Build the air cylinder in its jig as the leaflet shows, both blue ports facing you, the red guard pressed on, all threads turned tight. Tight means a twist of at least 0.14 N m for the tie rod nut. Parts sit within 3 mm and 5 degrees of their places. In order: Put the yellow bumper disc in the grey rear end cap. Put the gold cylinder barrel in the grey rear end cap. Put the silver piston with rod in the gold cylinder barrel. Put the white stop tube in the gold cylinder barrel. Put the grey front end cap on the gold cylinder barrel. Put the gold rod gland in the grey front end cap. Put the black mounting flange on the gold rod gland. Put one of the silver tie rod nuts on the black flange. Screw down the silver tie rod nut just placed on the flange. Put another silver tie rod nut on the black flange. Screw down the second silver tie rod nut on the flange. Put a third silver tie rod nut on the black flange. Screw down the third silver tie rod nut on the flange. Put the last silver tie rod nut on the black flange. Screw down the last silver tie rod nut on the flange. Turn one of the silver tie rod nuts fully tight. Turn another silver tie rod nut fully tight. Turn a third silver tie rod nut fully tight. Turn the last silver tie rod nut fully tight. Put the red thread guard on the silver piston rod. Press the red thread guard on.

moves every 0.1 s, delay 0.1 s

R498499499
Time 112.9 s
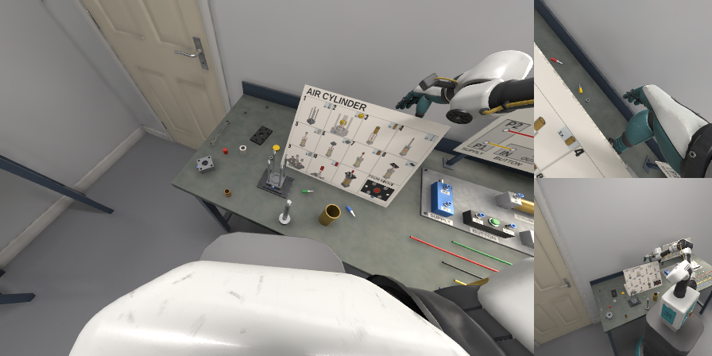C560 R612601371500600500509500600096t515488623i521606624m504606625r487607622l472604602e602506280 E505559

Rm500498500
Ri498500500m500481499r500489501l500498501
R498498498i496500500m500456485r500458494l502476507
Ri495500500m502445462r502436467l506446496
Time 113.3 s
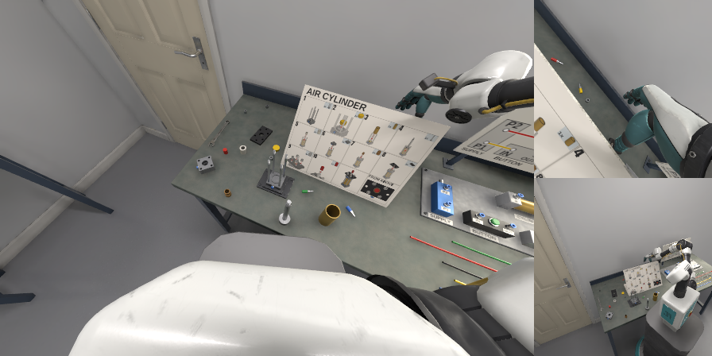C560 R612601371500600500509500600092t515488623i519606624m504585623r487591622l472598605e601506280 E505559

Rm502458456r503449447l507439468
Ri498500500m502482468r502476456l504462454
Rl502488463
Rm500499494l500500483
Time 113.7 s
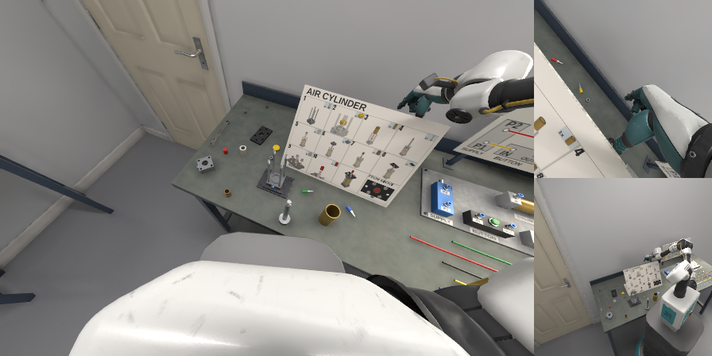C560 R612601371500600500509500600071t515488623i516604624m506544580r490540572l478538570e602506280 E505559

Rm500500496r500501495l501500494
R500496499500501500500r500500498
R508488502501505499500r500500498
R520472505503513498500r500500499
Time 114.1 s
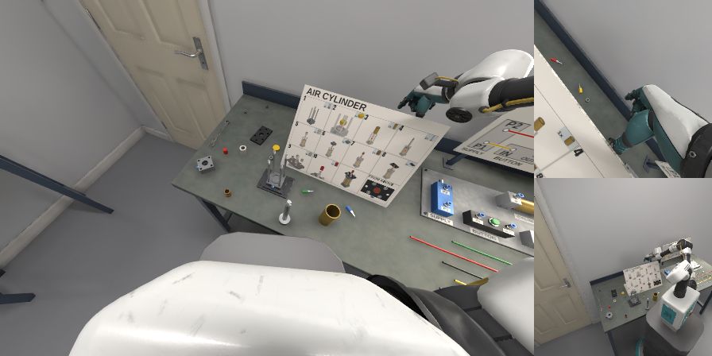C560 R613601371500600500510500599072t515488623i516605624m506544575r490540568l479539560e601506280 E505559

R534454507505522499500
R546436505506530500500
R551423500507535502500
R550415491509538505500
